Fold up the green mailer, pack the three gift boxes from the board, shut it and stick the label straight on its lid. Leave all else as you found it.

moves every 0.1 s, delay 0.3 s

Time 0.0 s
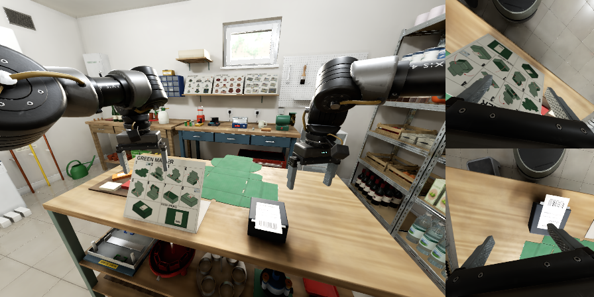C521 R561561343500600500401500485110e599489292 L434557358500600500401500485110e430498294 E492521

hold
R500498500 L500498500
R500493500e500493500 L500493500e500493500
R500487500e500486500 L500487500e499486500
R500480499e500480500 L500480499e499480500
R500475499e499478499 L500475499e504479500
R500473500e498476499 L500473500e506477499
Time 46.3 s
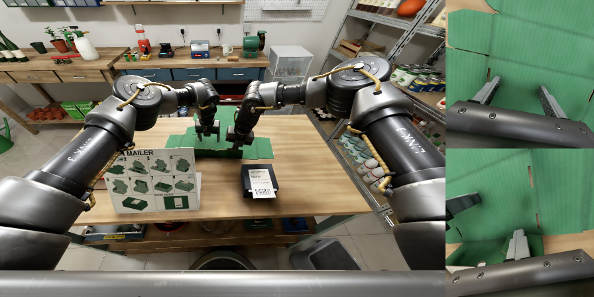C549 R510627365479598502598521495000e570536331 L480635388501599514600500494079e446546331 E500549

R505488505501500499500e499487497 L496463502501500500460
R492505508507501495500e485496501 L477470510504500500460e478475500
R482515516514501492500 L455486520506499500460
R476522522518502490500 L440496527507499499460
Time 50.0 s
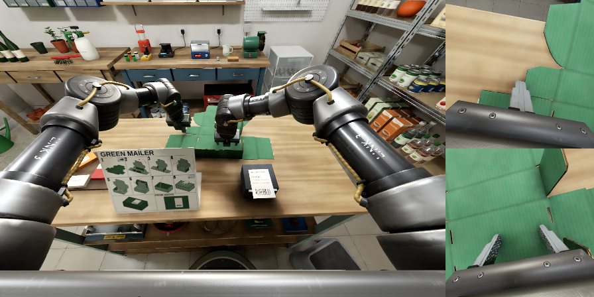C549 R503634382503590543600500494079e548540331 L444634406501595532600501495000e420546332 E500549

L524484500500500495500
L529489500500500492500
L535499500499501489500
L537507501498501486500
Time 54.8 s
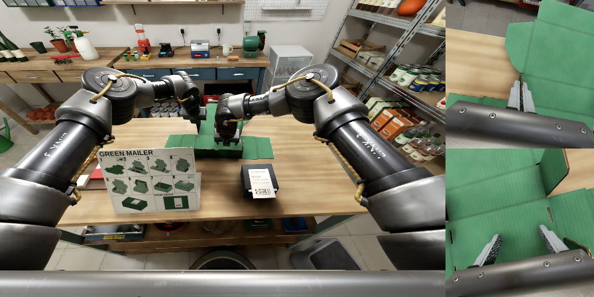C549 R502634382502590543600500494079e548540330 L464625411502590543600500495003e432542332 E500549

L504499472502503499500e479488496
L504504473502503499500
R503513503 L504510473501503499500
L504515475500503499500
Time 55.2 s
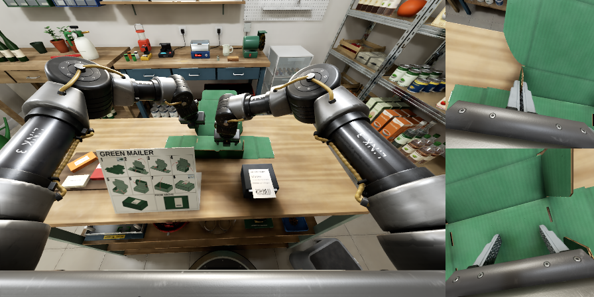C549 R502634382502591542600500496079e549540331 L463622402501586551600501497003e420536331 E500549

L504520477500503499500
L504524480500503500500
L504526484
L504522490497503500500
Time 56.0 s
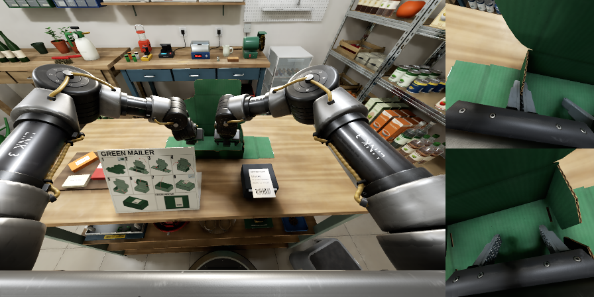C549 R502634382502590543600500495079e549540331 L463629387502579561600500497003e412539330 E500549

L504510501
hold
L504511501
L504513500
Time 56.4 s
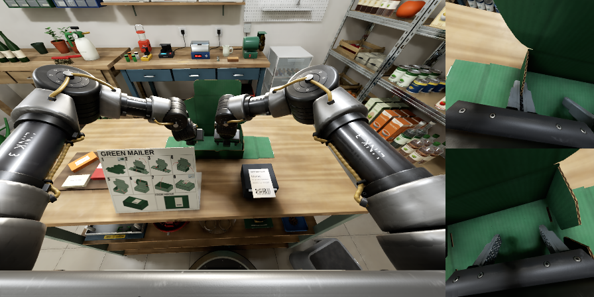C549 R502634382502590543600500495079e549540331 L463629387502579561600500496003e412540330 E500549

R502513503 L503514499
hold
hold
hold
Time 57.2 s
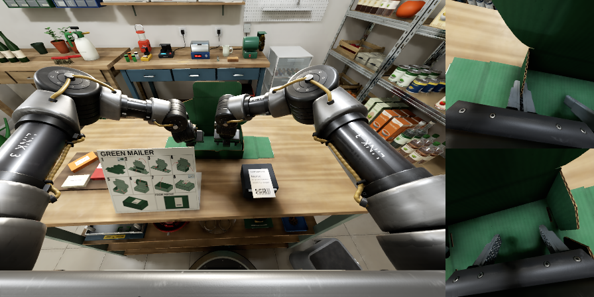C549 R502634382502590543600500495079e548540331 L462631386502580561600501496002e412540330 E500549

R503455501499500500492
R508449500499500500500
R516455500497500500500
R535469499494500500500e533472495
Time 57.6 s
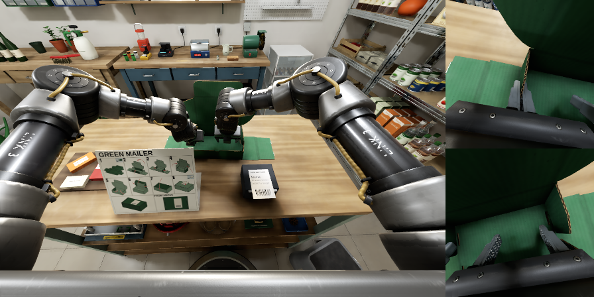C549 R503627382502591542600500495079e549537329 L463630385503580560600500495002e411540329 E500549

R554480498492499500500 L501505498
R565491497490499500500
R566500496489499501500
R566506496488499501500
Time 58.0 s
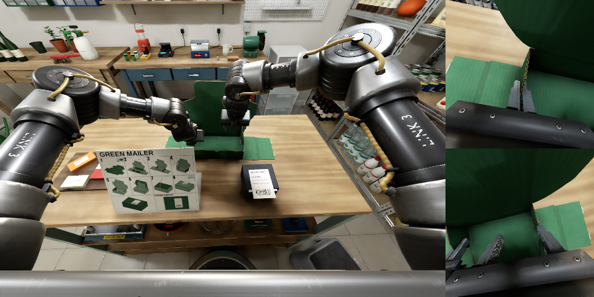C549 R513610381502593537600500495071e558523328 L463630386503580560600500495002e412540329 E500549

R565511496489498500500
R563517496489498500500e535507493
R562524496489499500500e530511494
R557530497490499500500
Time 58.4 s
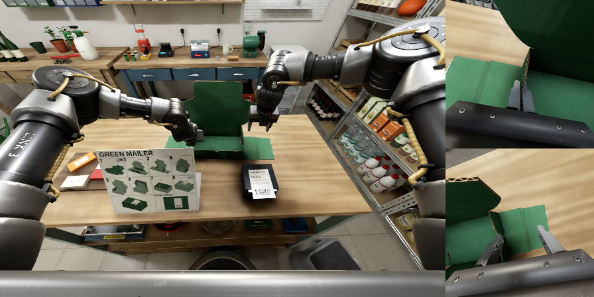C549 R540610379500597523600500497071e580521325 L463630386503580560600500495002e411540329 E500549

R551533497492499500500e521527499
R532524498495499500500e514523500
R513511499
hold
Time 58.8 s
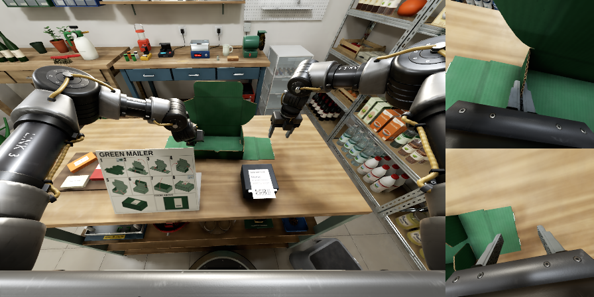C549 R565620378500600508600500499071e593526323 L463631386503580560600500495002e411540329 E500549

R499500500
hold
hold
R502516496500502500500
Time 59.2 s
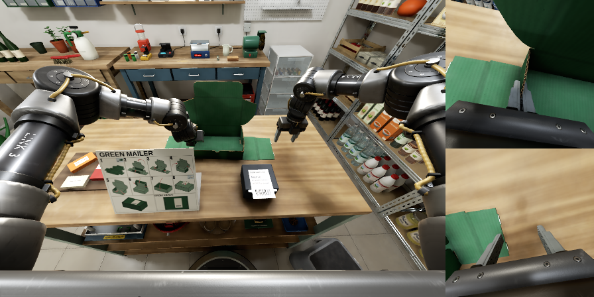C549 R571625377499600505600501500071e597532323 L463631386503580560600500495002e411540329 E500549

R502530492500504499500
R501530493
R499518498500501500500
R496508500
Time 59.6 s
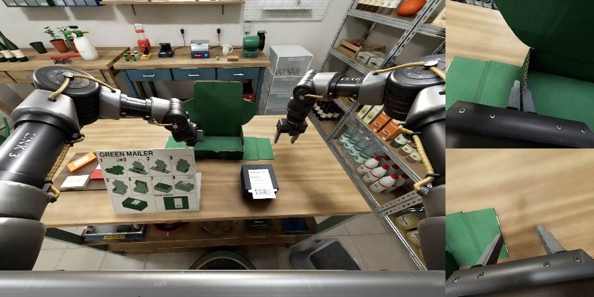C549 R571629376500600505600500498071e598533323 L463631386503580560600500495002e411540329 E500549

R494504500
R493501501
R493501501
R494499501
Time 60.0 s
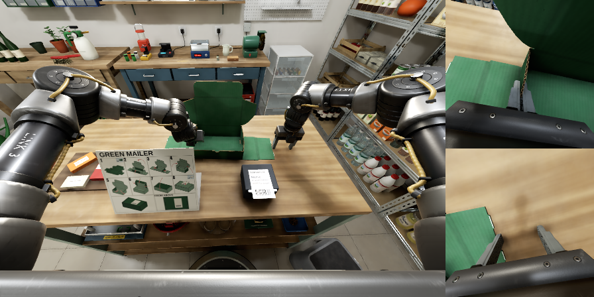C549 R570636375500600505600500496071e598538324 L463631386503580560600500495002e411540329 E500549

R494496501
R492487501501500501500
R490478502503500501500
R486475502505500501500
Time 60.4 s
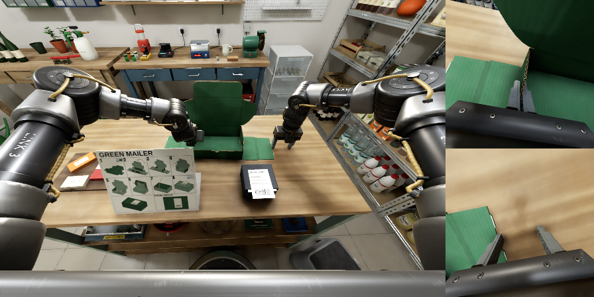C549 R569636375501600505600499496070e596538324 L462631386502580560600500496002e411540329 E500549

R483476502507500501500
R478481502507500501500
R474485502506500501500
R470492502506499501500
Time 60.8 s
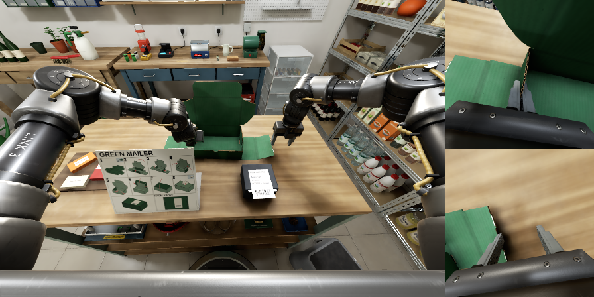C549 R567627375502600510600499496069e598534323 L462631386502580560600501496002e411540329 E500549

R467496502506499501500
R469490502507500500500e486490503
R470476502510500500500 L503504499498502499500
R468471503511500499500 L504504499
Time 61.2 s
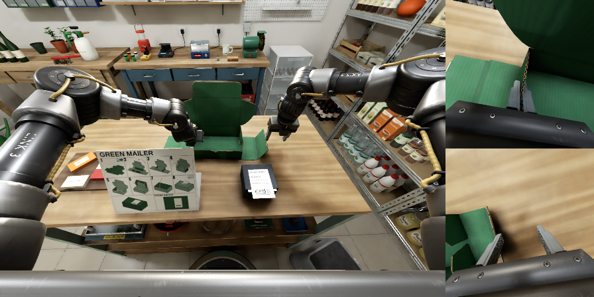C549 R557621376501598519600500496070e598529323 L462631386502580560600501496002e411540330 E500549

R464477503511500499500
R459484506511500500500
R457492507511500500500
R457500507510500500500
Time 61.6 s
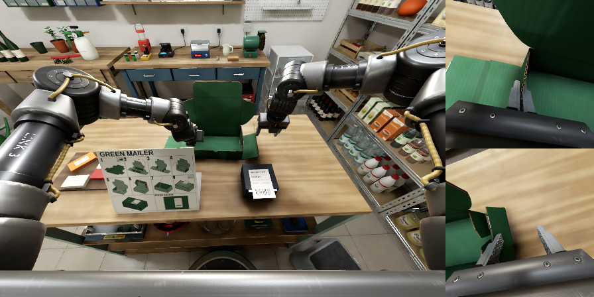C549 R545612376502595532600500496071e592524323 L463631386502580559600500496002e411540329 E500549

R460507506509500500500
R466511506506500500500
R474511505 L501504499
R485509503
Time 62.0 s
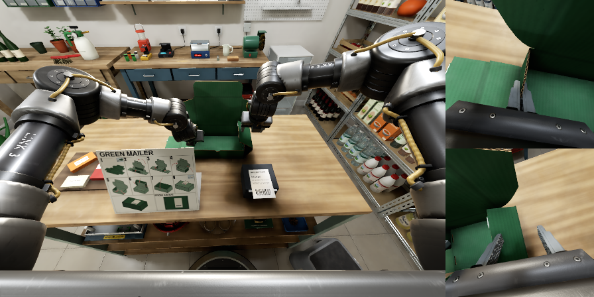C549 R527609378502589546600500496071e580522326 L463631386503580560600500496002e412540329 E500549

R494505502
hold
hold
R496505505500499500495
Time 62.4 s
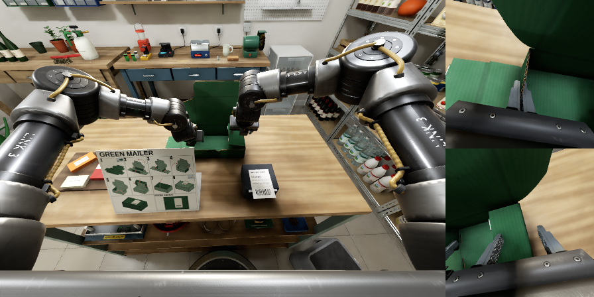C549 R518613379502587549600500496071e569526329 L463631385503580560600500495002e411540329 E500549

R492509508500499500480
R491512507500499500500e489506502
R493513504500499500483
R495514502
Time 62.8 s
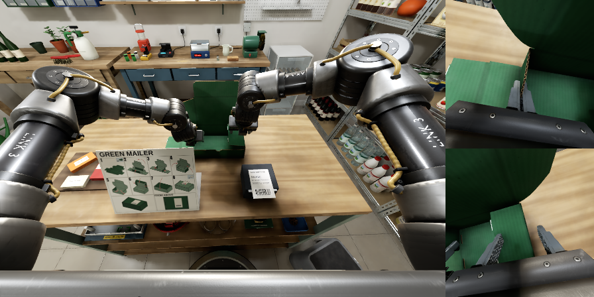C549 R517613380502587550600500497071e568527329 L463631386503580560600500495002e411540329 E500549

R494518501500499501487
R496523501
R495529501498499502484
R498535501
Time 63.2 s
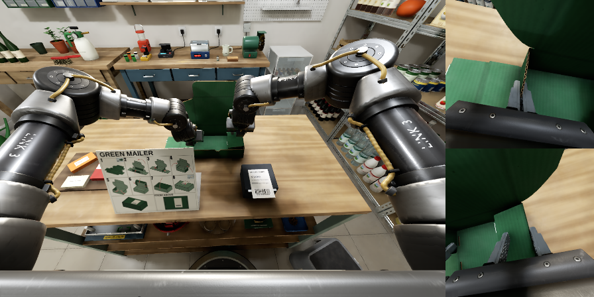C549 R516617383503586550600498497038e564529330 L462631386502581559600500496002e411540330 E500549

R500541501497499503474
R500504505499500500500 L500504505499500500500
hold
R499504506498500500510
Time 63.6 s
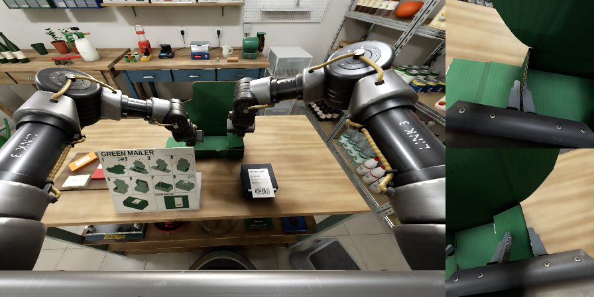C549 R516617384503585553600498497035e565530332 L462631387502580559600500496002e412541331 E500549

R499507501499500501509 L502504500
hold
hold
hold
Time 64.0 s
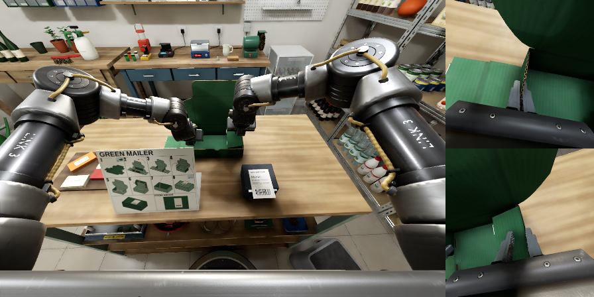C549 R516616383504585552600498497032e565528330 L462631387501580560600500497002e411540329 E500549

hold
R501502501499499500504
R500506502498498501500
R499511503497496502500
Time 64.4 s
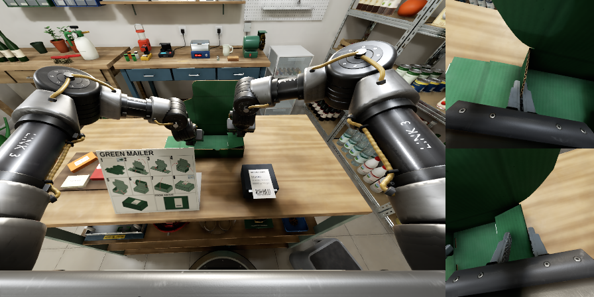C549 R516617383503585552600498497035e565530330 L462631386501580560600500497002e412540329 E500549

R500514503
R501514501
R501510500
R500505500
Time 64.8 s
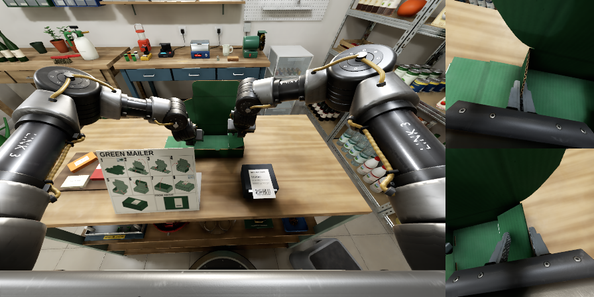C549 R516619384500587550600500500039e567531330 L462631386501580560600500497002e412540329 E500549

hold
hold
R502507501500500500490
R503511500500500500490
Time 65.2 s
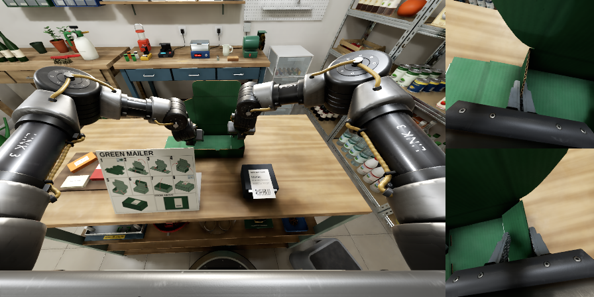C549 R516622384500587550600500501040e567533330 L462631386501580560600500497002e412540329 E500549

R506513500500500500480
R506513500499500500475
R504515500 L500504500
R504516501
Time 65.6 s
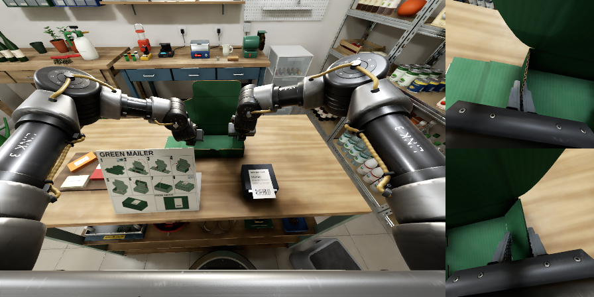C549 R517624384500586550600500501034e567535330 L462631386502580560600500497002e412540329 E500549

R504516501
R504517501
R504521500
R503526500
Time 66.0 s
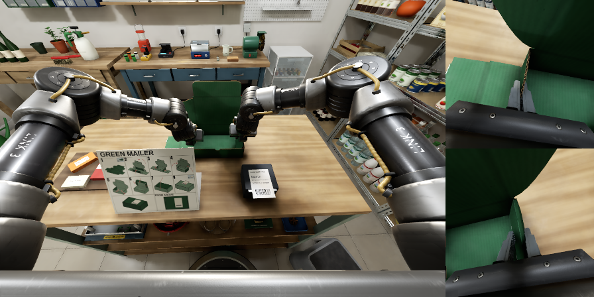C549 R518625384499586551600501501020e569536331 L462631387502580560600500497002e411541330 E500549

R502530500
R501527501
R501525501
R501523501
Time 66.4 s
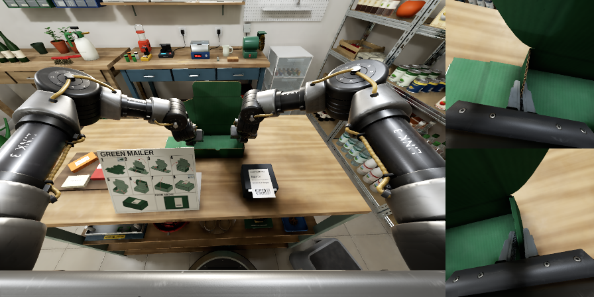C549 R519628384499586551600501500015e570538332 L462631387502580559600500497002e411541330 E500549

R501523501
hold
R500520502502500499492
R500519503503499499500
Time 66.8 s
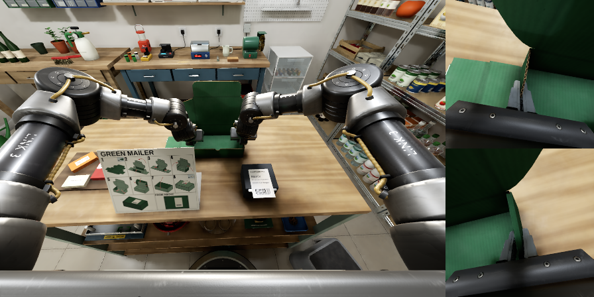C549 R519631384500587549600500500014e569540332 L462631387502580559600500497002e411541330 E500549

R500519503503499499496 L501504502
R499518503
hold
hold
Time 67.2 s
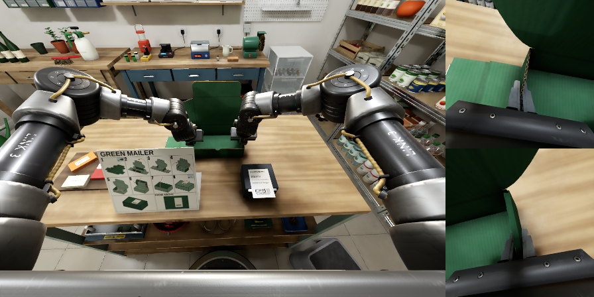C549 R520631384500588547600500499010e568540332 L462631387502580559600500497002e411541330 E500549

hold
hold
hold
R499517503
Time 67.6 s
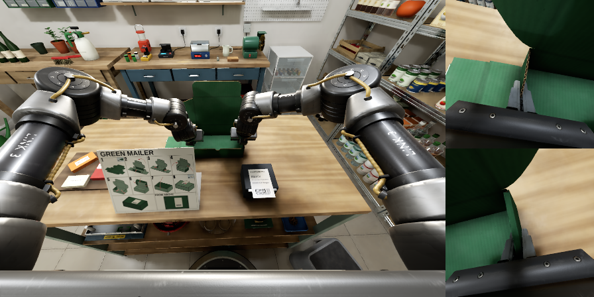C549 R520631384501588547600500500011e568540332 L462631387502580559600500497002e411541330 E500549

hold
R500503503500500500500
hold
hold
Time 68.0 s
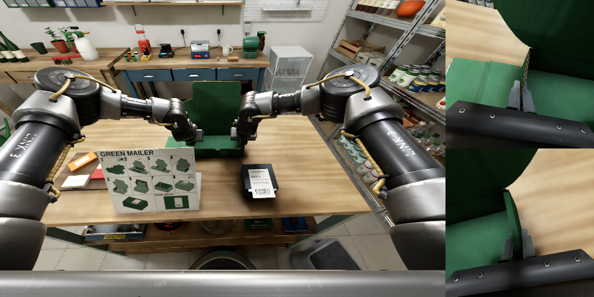C549 R520632384501588547600499499011e568540332 L462631387502580559600500497002e411541330 E500549

hold
hold
R500500500500500500500
hold
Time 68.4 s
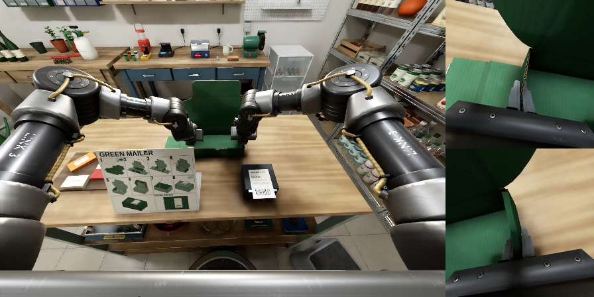C549 R520631383501590544600500499009e568540331 L462631386502580559600500497002e411540329 E500549

hold
hold
R500503502502500500504
R500510503506499500500
R499516504508499499500
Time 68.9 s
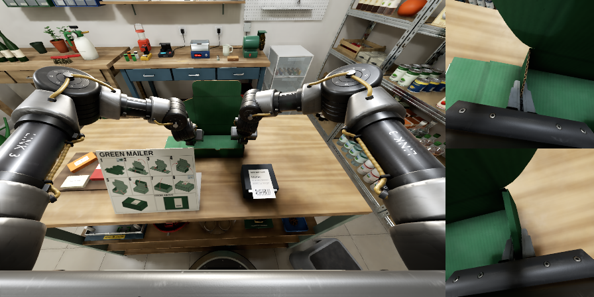C549 R520632383500590543600500499009e569540331 L462631386502580559600500497002e411540329 E500549

R500518502
hold
R501518501504500499497
R501517502
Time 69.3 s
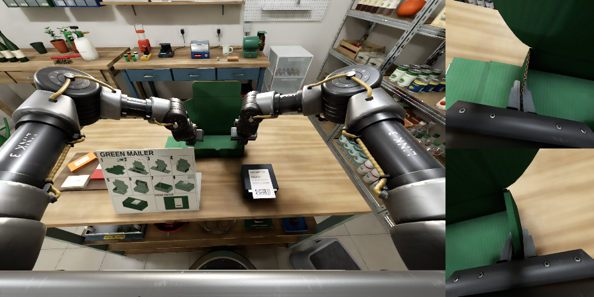C549 R520632384499589546600501500013e569540331 L462631387502580559600500497002e412541330 E500549

hold
hold
hold
hold
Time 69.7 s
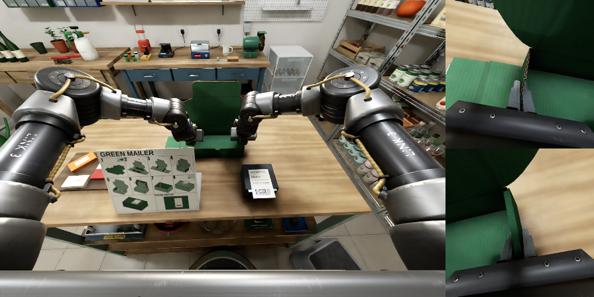C549 R519632384499589545600500501013e569541332 L462631387502580560600500497002e412541330 E500549

R501512503506501499494
R501508503506501499494
R500506503506500499495
R500505503506500499495
R499505503506500500495
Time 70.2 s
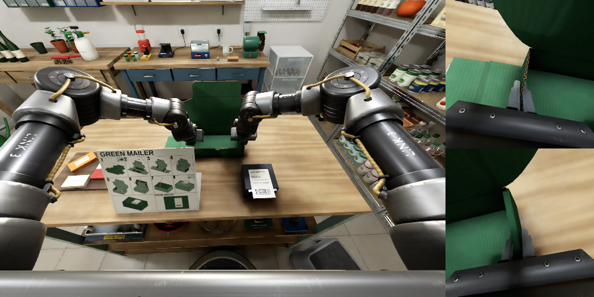C549 R520632384500589545600500500010e569541331 L462631387502580560600500497002e411541330 E500549

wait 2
R499506503
R499508503
R499510503
R500513503
R500515503
R500516503
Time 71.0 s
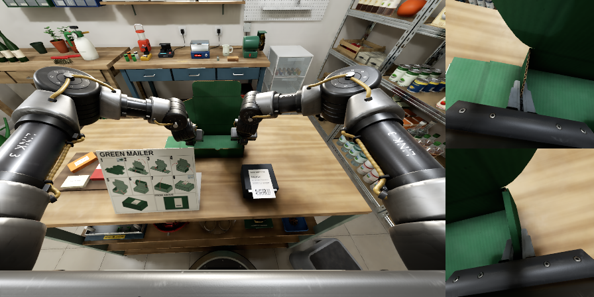C549 R520632383500589545600500500009e569541331 L462631386502580559600500497002e411540329 E500549

hold
hold
R500517503506500500507
hold
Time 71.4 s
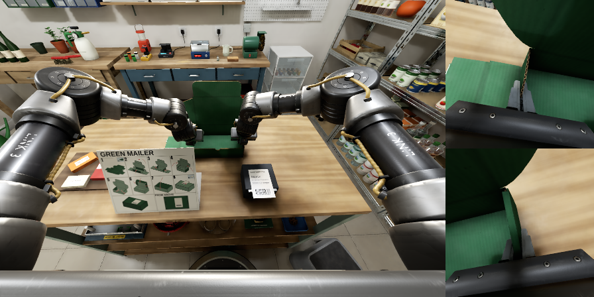C549 R520632384500589545600500500009e569541332 L462631387502580560600500497002e412541330 E500549

R500518503
hold
R500518503
R500519503
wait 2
